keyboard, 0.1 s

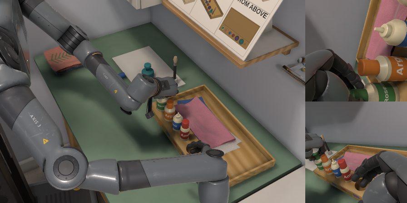R 93 849 653, -58 61 53, 68 0 74, 53, tips 17 12 124, 27 81 125, 6 81 125, -13 40 67. L 33 876 959, -17 78 60, -94 5 -33, 16, tips 17 -28 123, 25 -59 125, 6 -62 125, -14 -42 56. Camera 991, -1 69 72, 100 1 0

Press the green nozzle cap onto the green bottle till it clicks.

R> x1 L> x15 thumb -1 5 2 index 0 -3 1 middle 0 -2 1
